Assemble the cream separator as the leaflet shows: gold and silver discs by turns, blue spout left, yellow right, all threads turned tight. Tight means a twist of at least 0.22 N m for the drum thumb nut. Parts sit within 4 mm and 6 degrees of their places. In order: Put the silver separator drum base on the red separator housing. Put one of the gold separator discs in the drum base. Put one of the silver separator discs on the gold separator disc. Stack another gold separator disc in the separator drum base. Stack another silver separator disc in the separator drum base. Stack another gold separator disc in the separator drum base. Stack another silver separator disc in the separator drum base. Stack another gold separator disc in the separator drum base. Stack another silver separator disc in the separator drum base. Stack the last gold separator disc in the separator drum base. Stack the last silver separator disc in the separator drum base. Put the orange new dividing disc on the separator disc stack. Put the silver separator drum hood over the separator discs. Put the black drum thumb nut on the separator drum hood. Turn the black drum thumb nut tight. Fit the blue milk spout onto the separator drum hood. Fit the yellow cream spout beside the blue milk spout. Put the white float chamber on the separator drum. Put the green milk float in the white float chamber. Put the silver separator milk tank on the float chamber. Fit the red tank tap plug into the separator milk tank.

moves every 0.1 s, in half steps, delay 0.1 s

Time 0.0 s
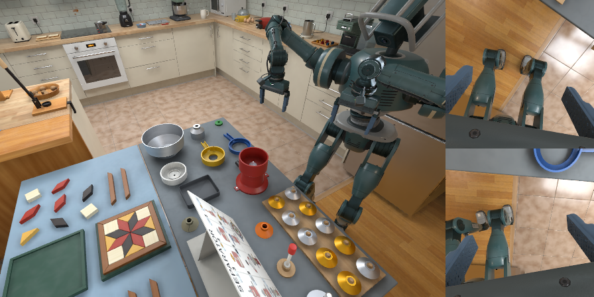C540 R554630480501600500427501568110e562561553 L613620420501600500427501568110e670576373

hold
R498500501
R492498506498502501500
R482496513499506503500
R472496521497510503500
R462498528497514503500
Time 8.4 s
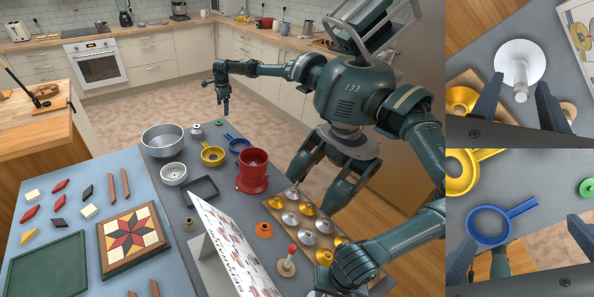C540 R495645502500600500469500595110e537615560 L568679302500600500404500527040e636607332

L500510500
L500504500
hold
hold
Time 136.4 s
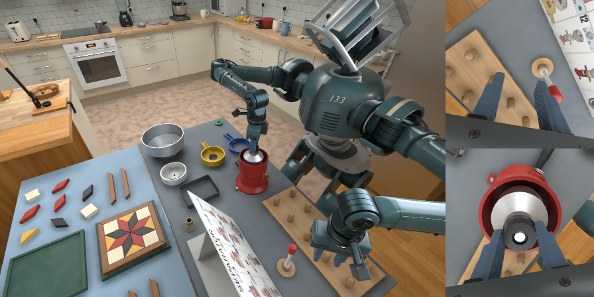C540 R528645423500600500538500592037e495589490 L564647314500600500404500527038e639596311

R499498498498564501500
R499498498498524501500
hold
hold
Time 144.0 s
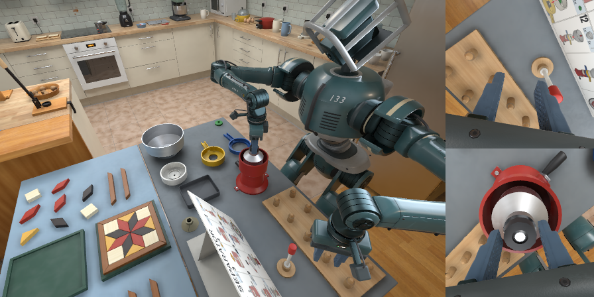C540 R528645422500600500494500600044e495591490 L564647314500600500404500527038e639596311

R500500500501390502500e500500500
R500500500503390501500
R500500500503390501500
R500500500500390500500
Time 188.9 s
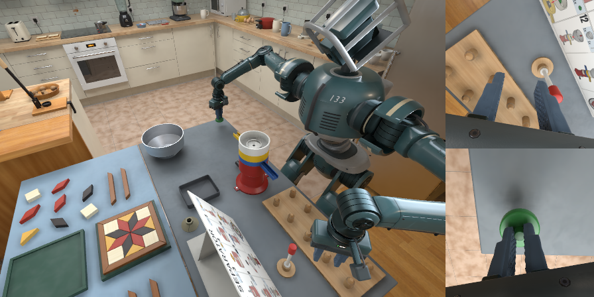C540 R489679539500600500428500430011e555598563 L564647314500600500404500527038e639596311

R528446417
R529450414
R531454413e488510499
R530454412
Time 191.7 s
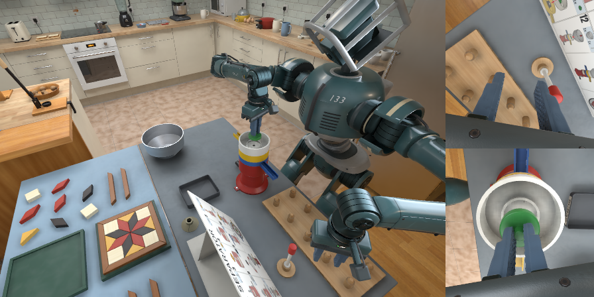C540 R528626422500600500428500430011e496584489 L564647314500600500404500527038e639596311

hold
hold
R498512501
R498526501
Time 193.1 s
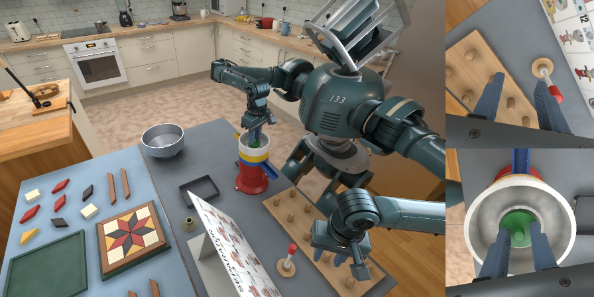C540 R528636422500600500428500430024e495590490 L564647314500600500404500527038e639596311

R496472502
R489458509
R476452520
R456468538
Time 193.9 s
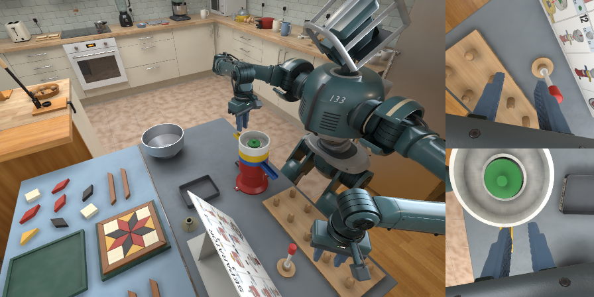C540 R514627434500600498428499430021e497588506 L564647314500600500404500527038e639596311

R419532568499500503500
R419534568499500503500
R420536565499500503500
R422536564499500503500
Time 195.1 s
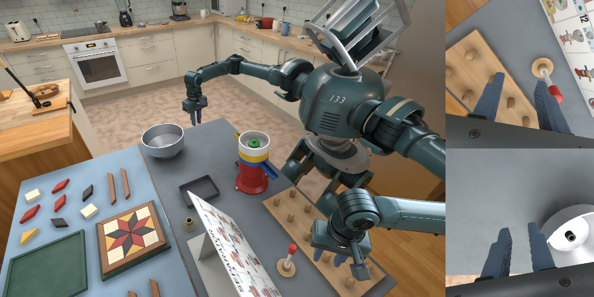C540 R462650477496600495429494430021e512600537 L564647314500600500404500527038e639596311

R422534564499500503500
R425532558499500503500
R432530553499500503500
R451520538
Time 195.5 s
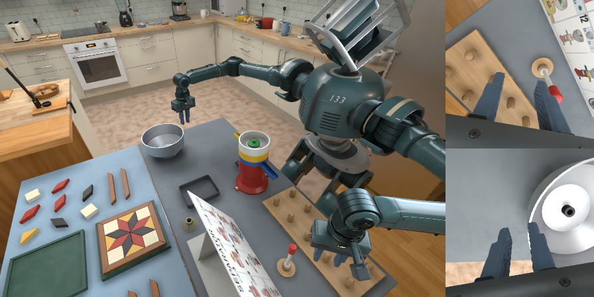C540 R445657491495600494429492430021e511602535 L564647314500600500404500527038e639596311

R471512522e493496490
R486504508
hold
R499500498
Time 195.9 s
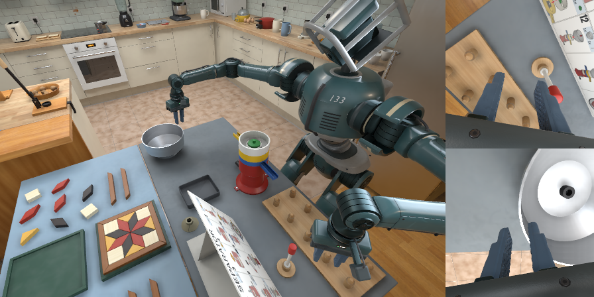C540 R437660498494600494429491430021e509602533 L564648314500600500404500527038e639596311

hold
R499502498
R499508498
R498518496
R498534496
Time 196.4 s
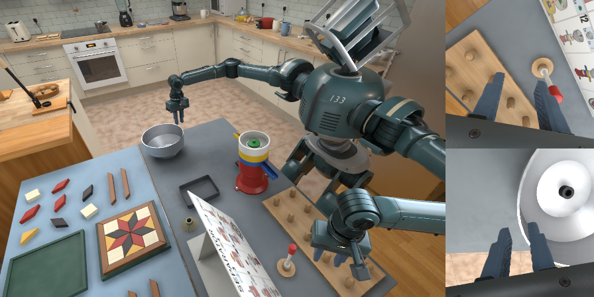C540 R437662497494600494429491430021e509603532 L564647314500600500404500527038e639596311

R496544495
R497544497
R497536497
R499526498
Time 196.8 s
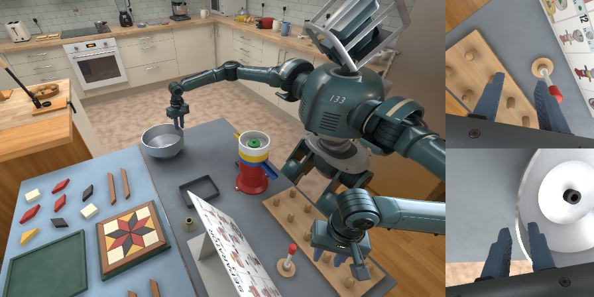C540 R437670497494600494429491430021e508605531 L564647314500600500404500527038e639596311

R499516498500500500479
R500508500
R500504500
hold
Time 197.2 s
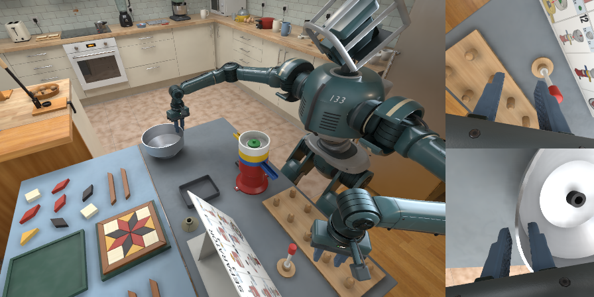C540 R436674496494600494429491430021e508607530 L564647314500600500404500527038e639596311

hold
hold
hold
hold
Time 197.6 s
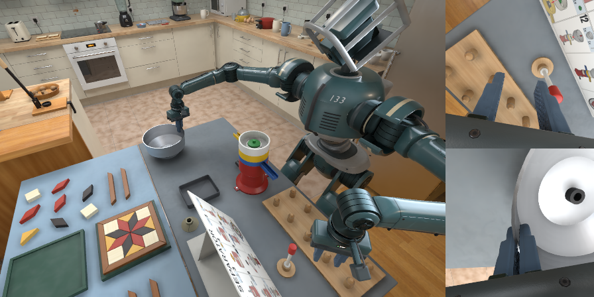C540 R436674496494600493429491430003e508607530 L564647314500600500404500527038e639596311

R498500501501500502500
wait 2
R502488499
R505474498501498502500
R515448489498494501500
R525428482496490502500
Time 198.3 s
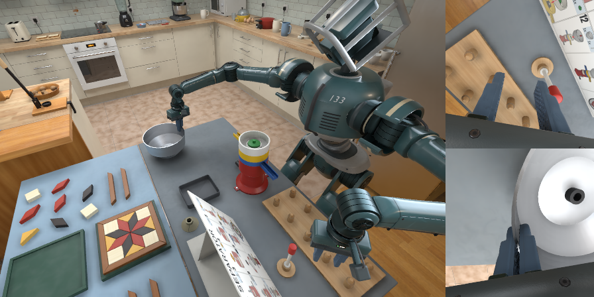C540 R437671496494600495429492430003e508606531 L563647314500600500404500527038e639596311

R541420475497486503500
R556424468498482501500
R564428462498478501500
R567432459498476501500
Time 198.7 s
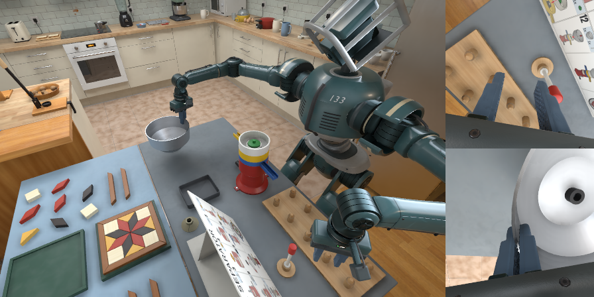C540 R445656491494600494437492423003e512602536 L564647314500600500404500527038e639596311

R571434459498474501500
R571436459497474499500
R571436459497476499500e510482508
R572436456498476501500
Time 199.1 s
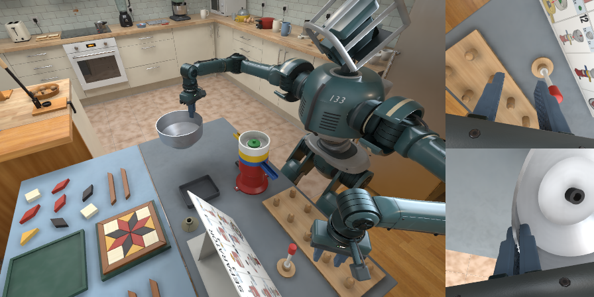C540 R460642483496600493453492412003e515599540 L564647314500600500404500527038e639596311

R572436456498476501500
R570436457497474499500
R570436457497474499500
R572436456497476499500
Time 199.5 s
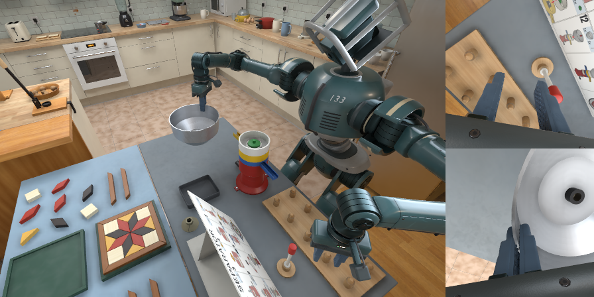C540 R476628474497600492469492405003e515596539 L564647314500600500404500527038e639596311

R572436456497476499500
R574440455497474499500e485472476
R578448454497472499500
R581456452498472501500
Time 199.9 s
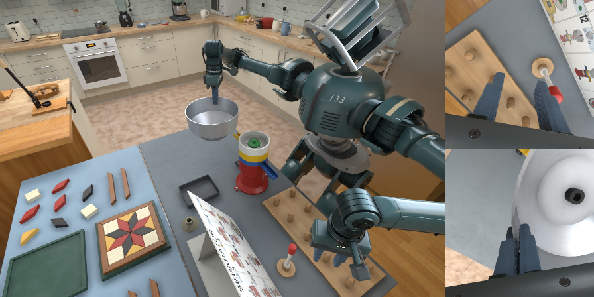C540 R492615465499600492488492401003e511591535 L564648314500600500404500527038e639596311

R585470450497472499500
R587482449497470499500
R581490452497470499500
R572492456497474499500
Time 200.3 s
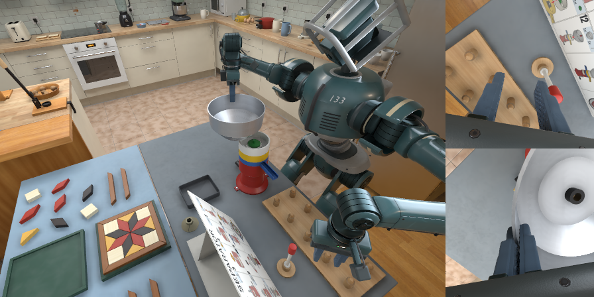C540 R510608454500600492510492401003e506586527 L564647314500600500404500527038e639596311

R551494468497482499500
R532498479497490497500
R516498491497496497500
hold
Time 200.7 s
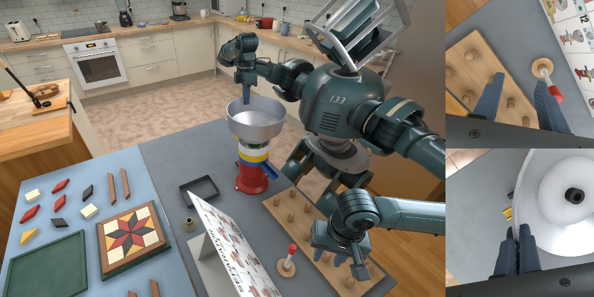C540 R521608448502600492524492403003e503583519 L564647314500600500404500527038e639596311

hold
hold
R496504495496500500500e503498503
R494510492e502502504
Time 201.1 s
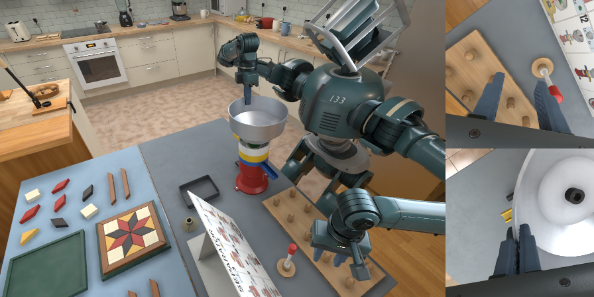C540 R522608447502600492525492403003e503583518 L564647314500600500404500527038e639596311

R496516491e499508503
R498518495e500508500
R498514496e501506502
R500512500499500498515e502504504
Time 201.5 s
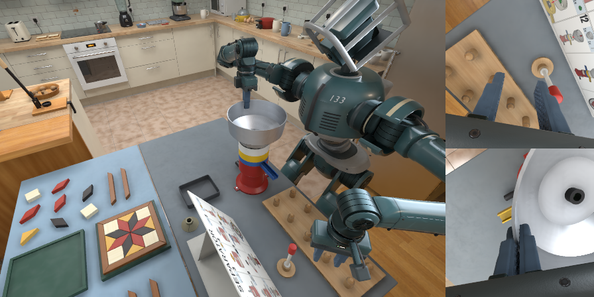C540 R521611446502600491525491403003e503584519 L564648314500600500404500527038e639596311

R500508500
hold
hold
hold
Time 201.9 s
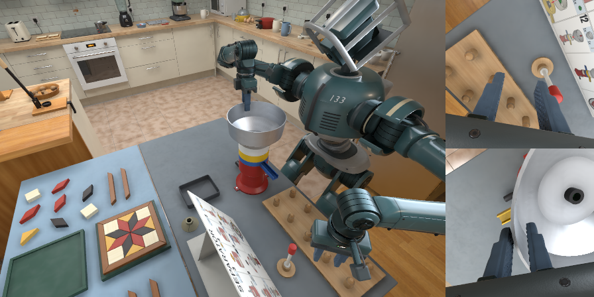C540 R521613446503600491525491404018e503584519 L564647314500600500404500527038e639596311

hold
R500488500 L492504510505496498500
R500472500 L481506522512490497500
R499450503 L467510535518484496500
R495438504e507464492 L457514546524478495500
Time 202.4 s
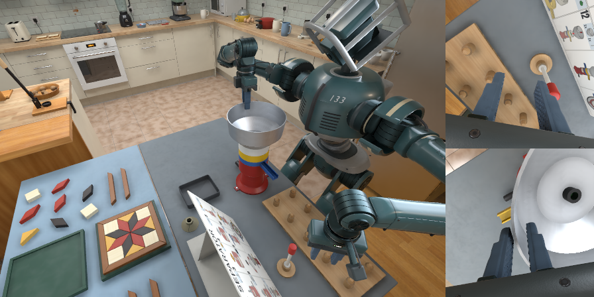C540 R521610446503600491524491404018e503583519 L562648316501600504403500524038e636596310

R486448513e515464509 L453514550527476496500
R475472522503500501500e520474524 L454514548525478497500
R459508536e520502539 L463510539522482499500
R448538546504500500500e518528549 L473508528515488500500
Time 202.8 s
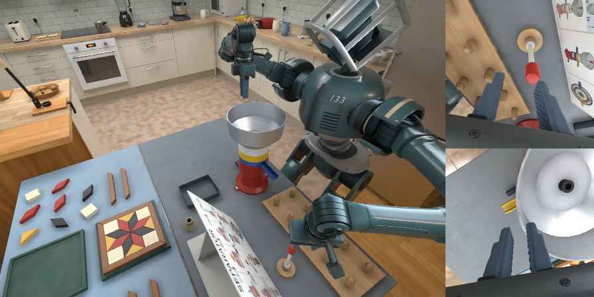C540 R518600448502600492525491403018e505577520 L552651326502597522400500507038e626597310

R444558550505500502500 L486502513507494501500
R444568550505500502500 L495500504503498501500
R444574550505500502500
R444574550
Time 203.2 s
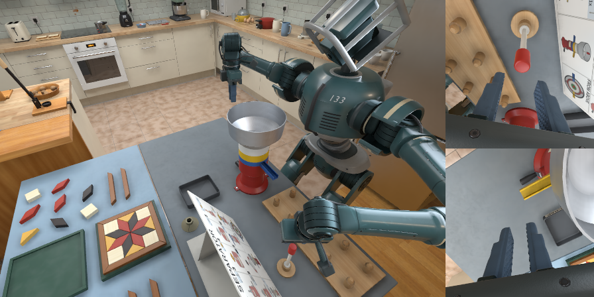C540 R506611459502600495525495403018e509585531 L549652330500596530400500501038e624598310

R444574550503500503500
R445572547505500502500
R448568546505500502500
R455560540503500503500
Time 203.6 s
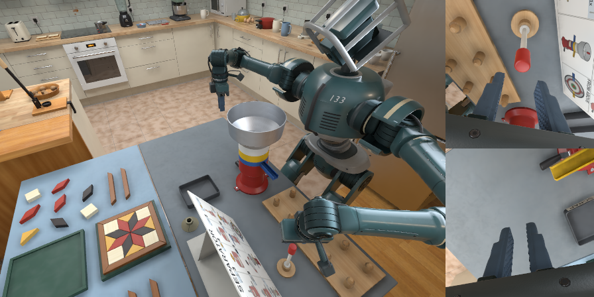C540 R494627469501600498525498403018e515593540 L549652330500596530400500501038e624598310

R468542530
R479524516
R490512507
hold
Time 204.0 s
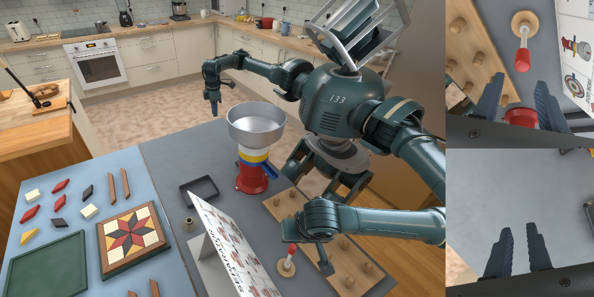C540 R486637476500600499525499403018e518596543 L549652330500596530400500501038e624598310

hold
hold
R500498500502500499500
L500502500
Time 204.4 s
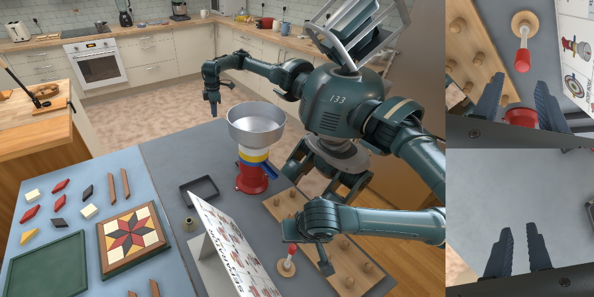C540 R486637476500600500525500403018e518596543 L549652330500596530400500501038e624598310

L500510500
L501520497
L501532497
L501544497
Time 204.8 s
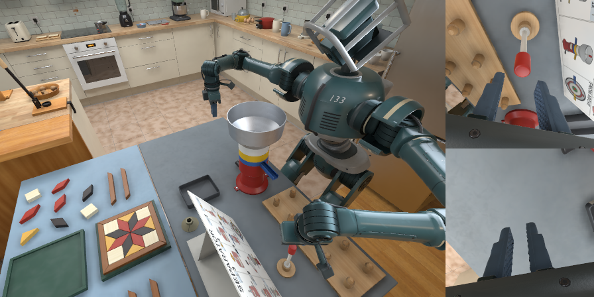C540 R486637476500600500525500403018e518596543 L549655329500595530400500501038e624599310

L499546498
L499538498
L500526500
L500516500500500500472
